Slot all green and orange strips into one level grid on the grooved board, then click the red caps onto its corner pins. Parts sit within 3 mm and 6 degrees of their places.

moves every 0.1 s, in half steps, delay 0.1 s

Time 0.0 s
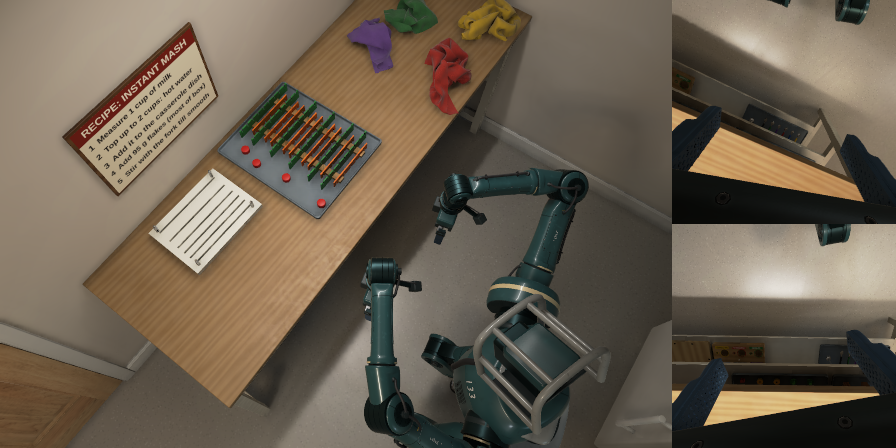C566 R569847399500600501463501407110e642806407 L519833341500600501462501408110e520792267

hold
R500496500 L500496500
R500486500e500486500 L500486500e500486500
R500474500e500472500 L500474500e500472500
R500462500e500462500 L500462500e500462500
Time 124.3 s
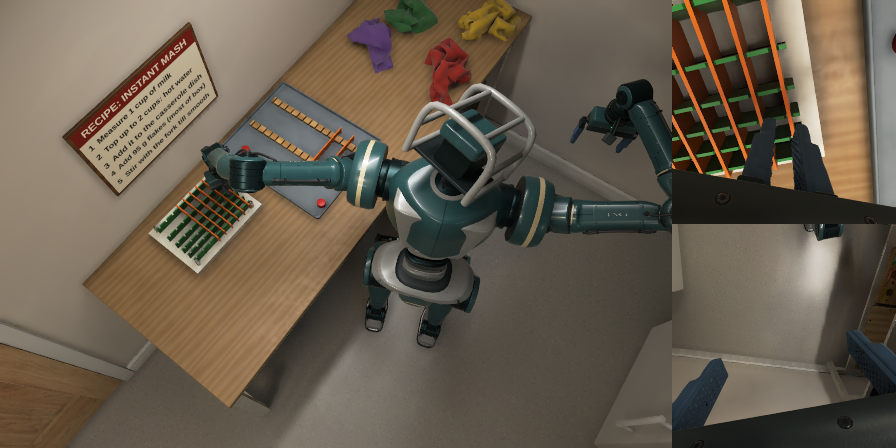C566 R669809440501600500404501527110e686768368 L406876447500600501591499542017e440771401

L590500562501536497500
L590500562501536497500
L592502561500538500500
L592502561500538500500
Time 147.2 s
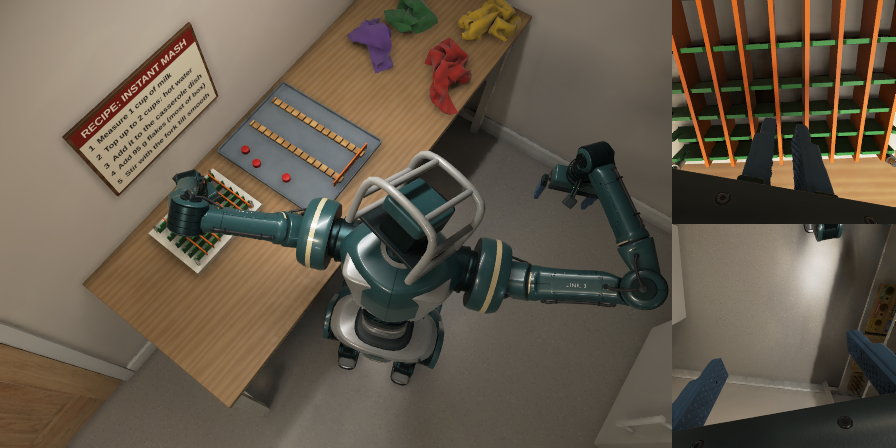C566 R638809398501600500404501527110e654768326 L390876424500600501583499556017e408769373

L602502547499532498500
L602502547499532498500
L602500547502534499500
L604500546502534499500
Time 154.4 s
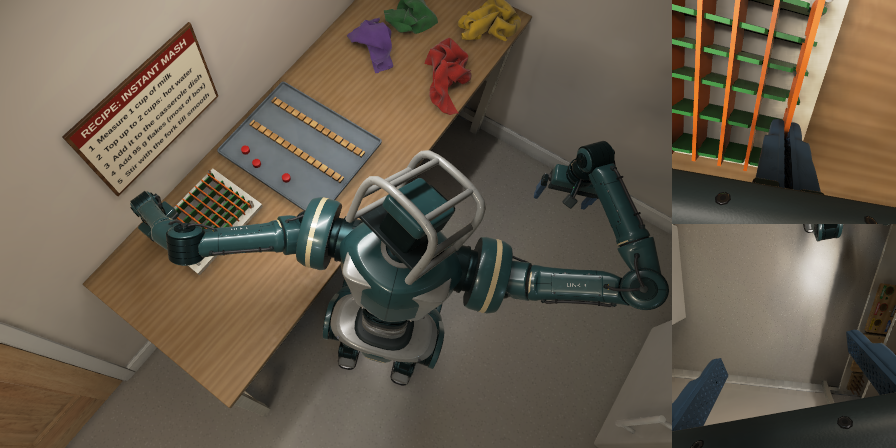C566 R638809398501600500404501527110e655768326 L358876406500600501439501421003e404783360

L498520501
L500522500
L500518500
L500516500
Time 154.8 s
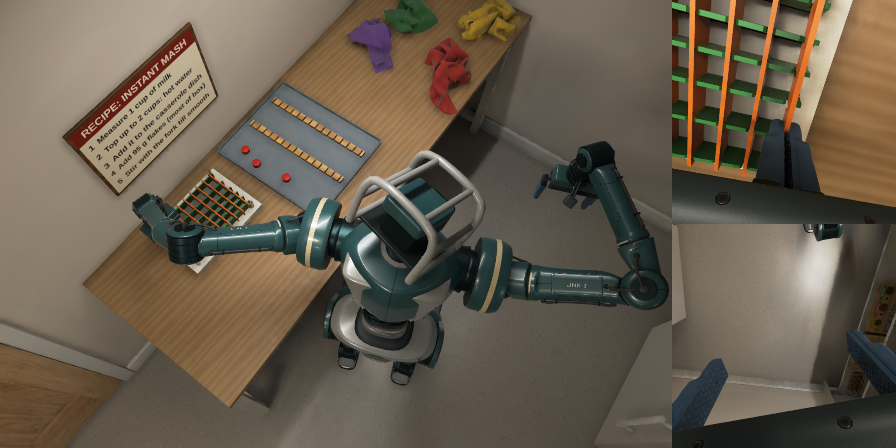C566 R638809398501600500404501527110e655768326 L358880406500600502439501421003e403785361

L500518500
L498518501
L500518500
L500520500e498512501
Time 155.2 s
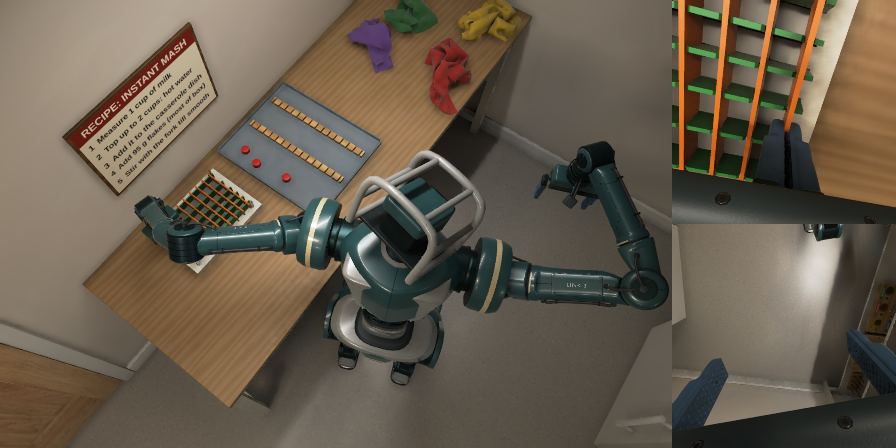C566 R638809398501600500404501527110e655768326 L358883406500600502439501421003e403787362

L500520500499502503500e497514502
L500512500
L500504500500500500500
L500500500
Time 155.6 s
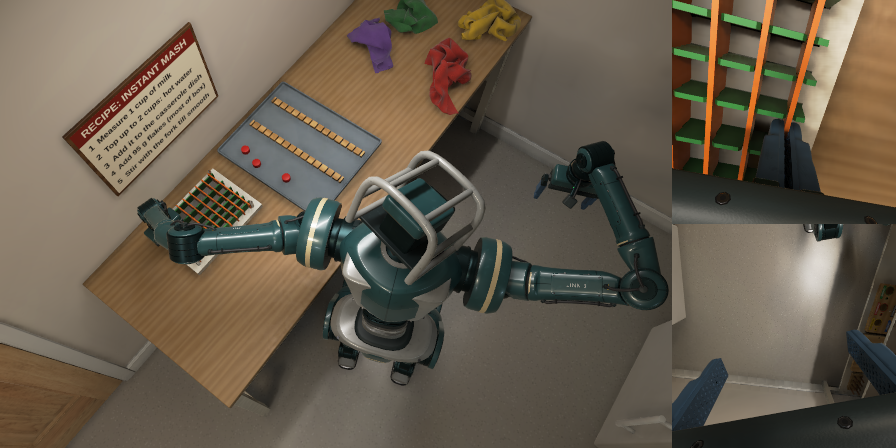C566 R638809398501600500404501527110e654768326 L358887406499600501438500422003e402789363

hold
L500500500500500500511
hold
hold
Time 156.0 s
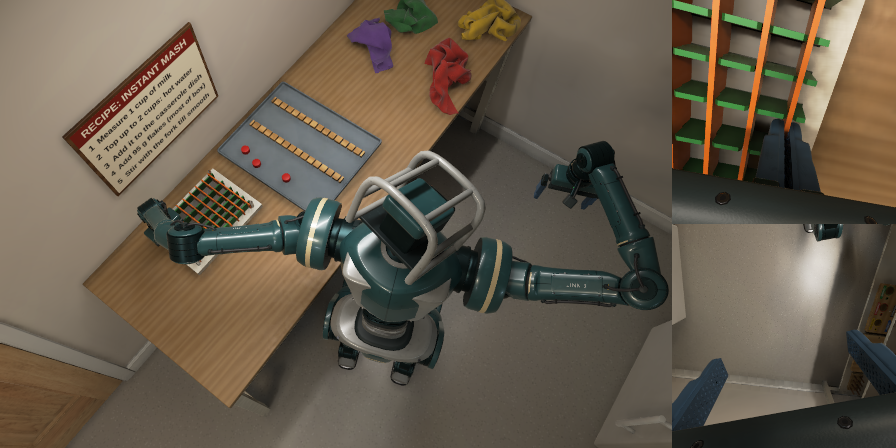C566 R638809398501600500404501527110e654768326 L358887406499600501438501421004e402789363

hold
L500496500
L501474502
L507450503
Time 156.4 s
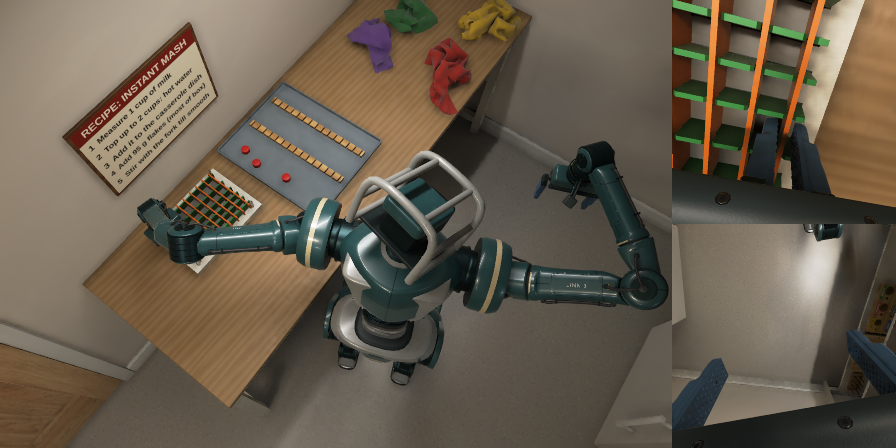C566 R638809398501600500404501527110e654768326 L358887406499600501438501421014e402789363

L532446520
L560458540500500500532
L579478555
L584494559499498498500
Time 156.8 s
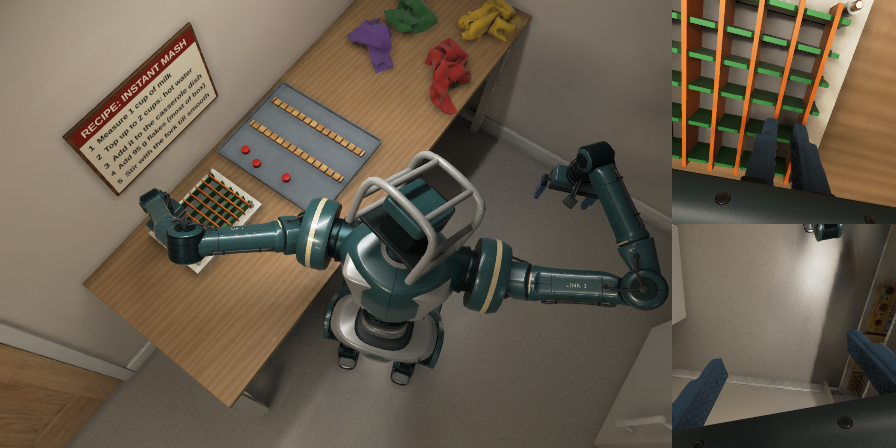C566 R638809398501600500404501527110e654768326 L364877411499600501438500421014e404782360

L587502561
L587502561
L589502560e495502526
L589500560
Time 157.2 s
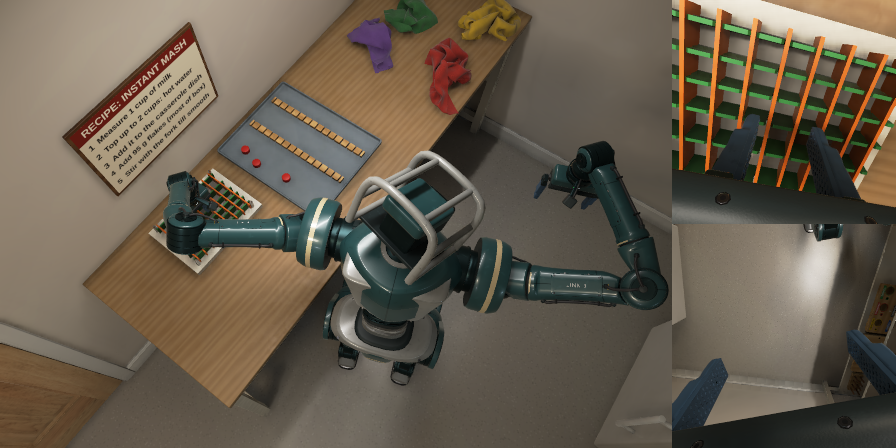C566 R638809398501600500404501527110e654768326 L383876424499600501439500421046e405778366

L587500561
L587502561500498500500
L587502561
L589502560
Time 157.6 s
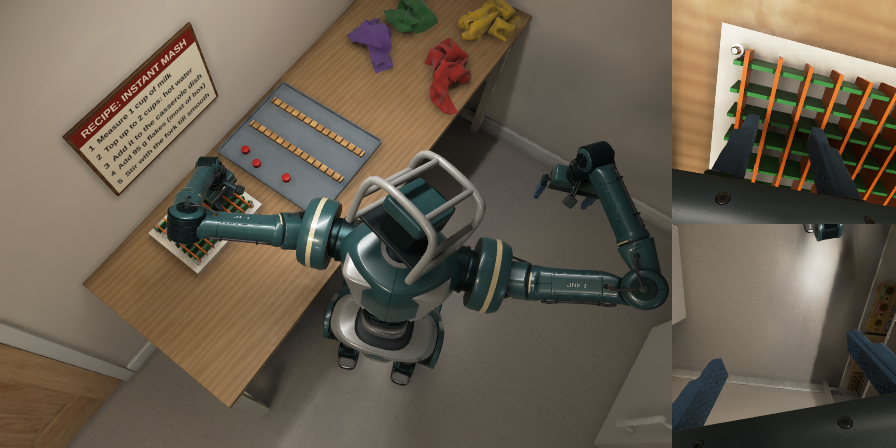C566 R638809398501600500404501527110e655768326 L402876437499600501439500421046e403780374

L589504560
L587510561499498498500
L586518559
L585526558
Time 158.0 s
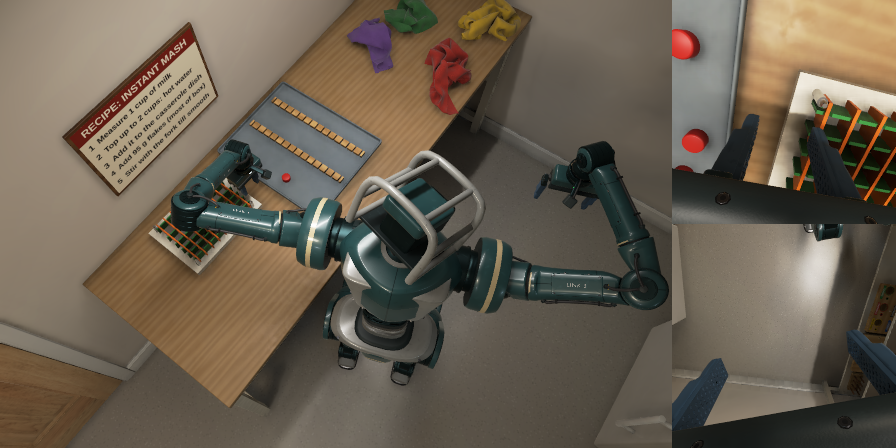C566 R638809398501600500404501527110e655768326 L421877450500600500440500420046e402789386

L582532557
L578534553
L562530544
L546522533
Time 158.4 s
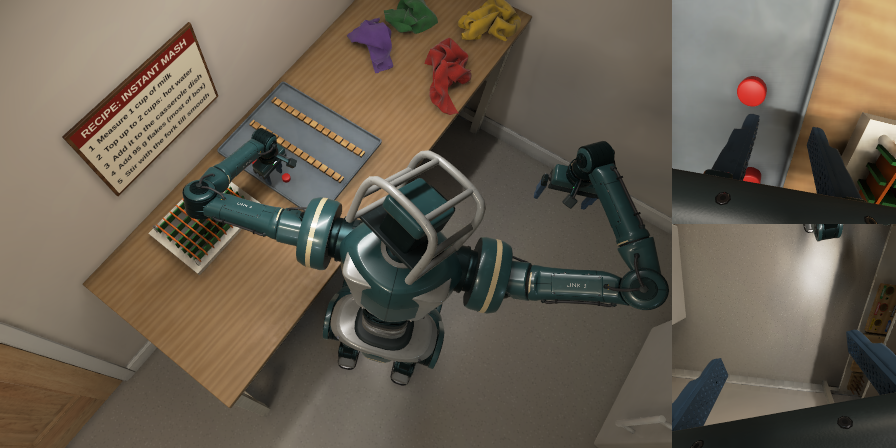C566 R638809398501600500404501527110e655768326 L439883462500600500440500420046e404804400

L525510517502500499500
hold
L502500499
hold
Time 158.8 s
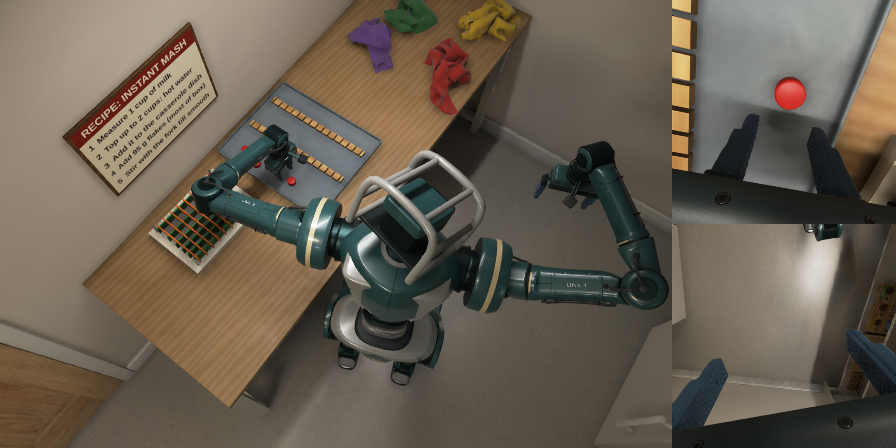C566 R638809398501600500404501527110e655768326 L445886466500600500440500420046e406810406

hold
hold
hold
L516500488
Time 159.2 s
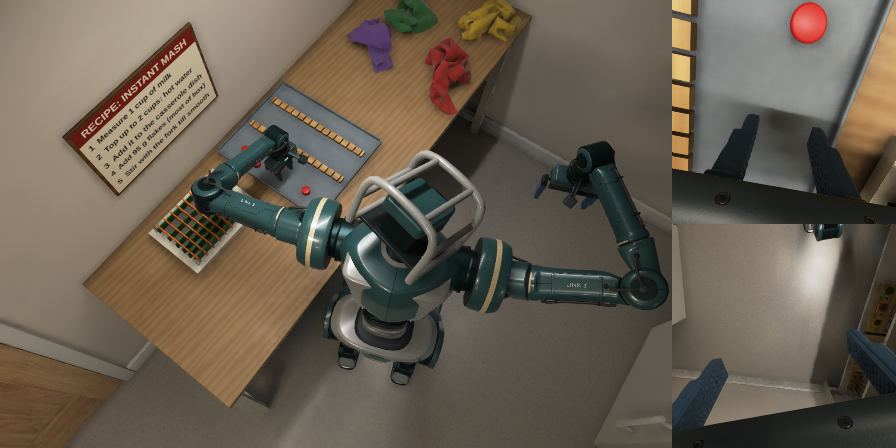C566 R638809398501600500404501527110e655768326 L446886466500600500440501420046e406810406

L535500473
L551500464
L555500459
L548500463
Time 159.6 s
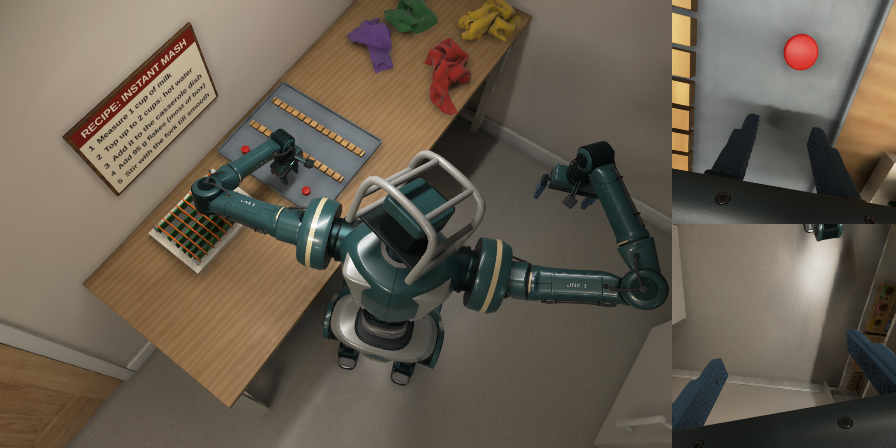C566 R638809398501600500404501527110e655768326 L452886461500600500440501420046e406810406

L537500472
L521500485
hold
hold
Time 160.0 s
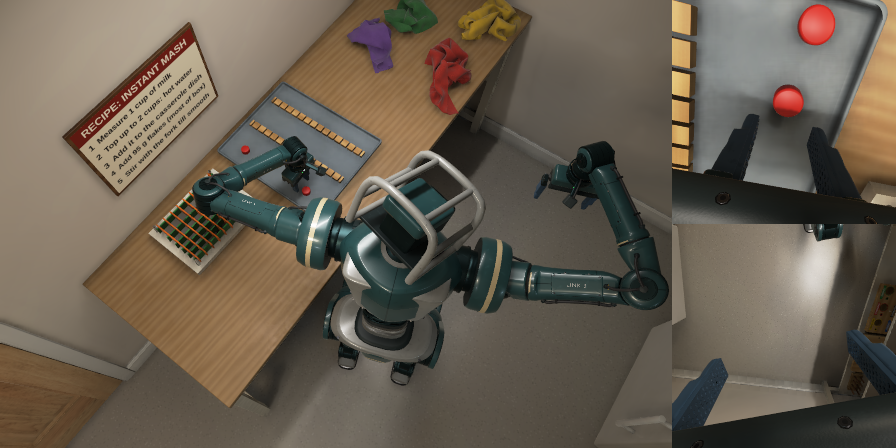C566 R638809398501600500404501527110e655768326 L460886455500600500440501420046e407811406

hold
L512508493
L520518487503500501500
L519526488
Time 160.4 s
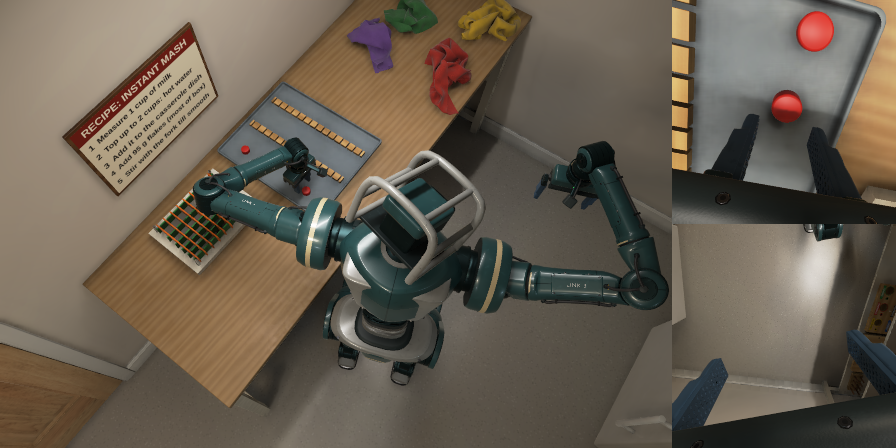C566 R638809398501600500404501527110e655768326 L462888454500600500440501420046e407812407

L509530495
L501530497
L501526497
L502516499
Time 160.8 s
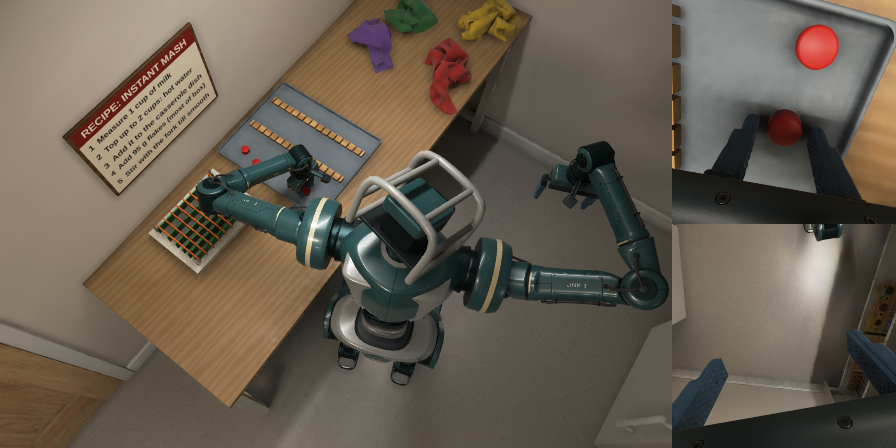C566 R638809398501600500404501527110e655768326 L463894453500600501440501420046e408814408

hold
hold
L498500501500500500460
L498500501500500500460
L500500500500500500460
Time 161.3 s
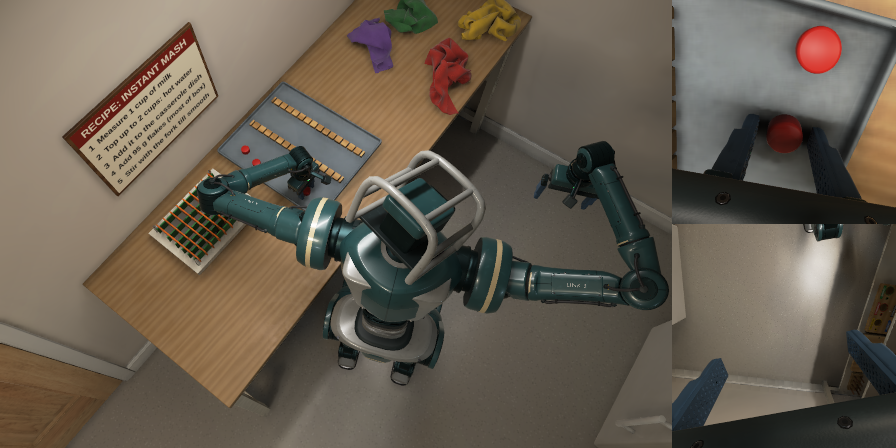C566 R638809398501600500404501527110e655768326 L463895453500600501440501420043e408815408

L500500500500500500466
hold
hold
L500496500
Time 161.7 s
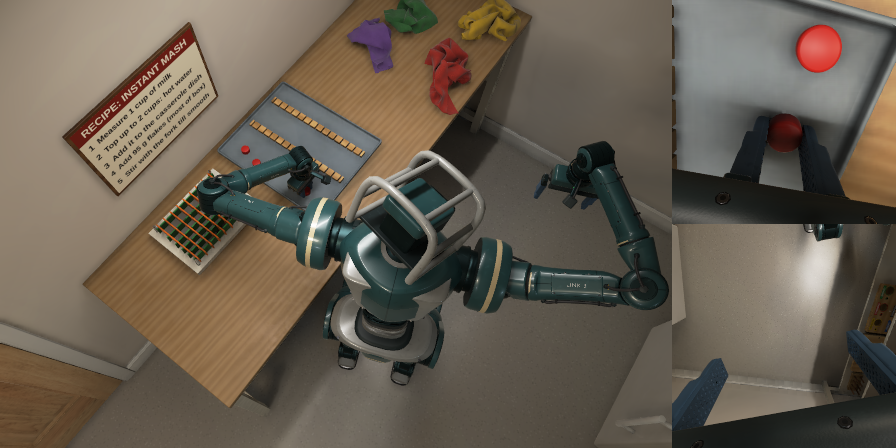C566 R638809398501600500404501527110e655768326 L463895453500600501440501420029e408815408

L500474500
L494450499
L468440489
L437442478
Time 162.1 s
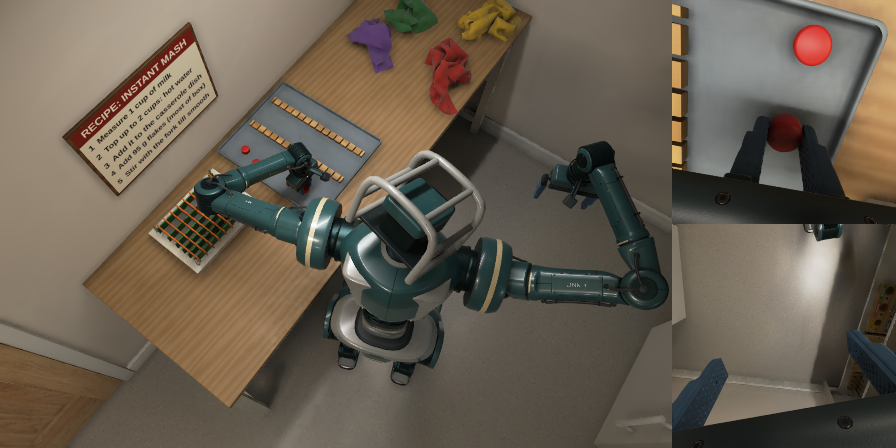C566 R638809398501600500404501527110e655768326 L462888453500600502440501420029e407813407

L417452472
L407462468497502499500e482422426
L405470467
L403476468500502500500
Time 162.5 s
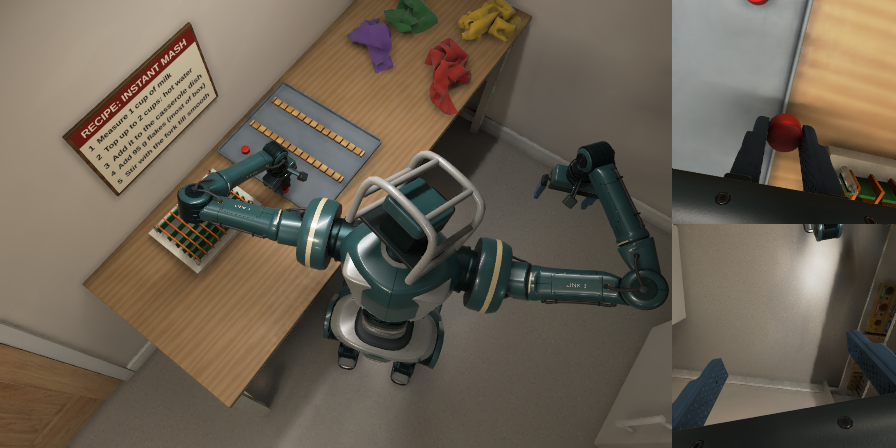C566 R638809398501600500404501527110e655768326 L444878446500600501440501420029e402796393

L403486466498502501500
L407494468
L425504474
L446510482
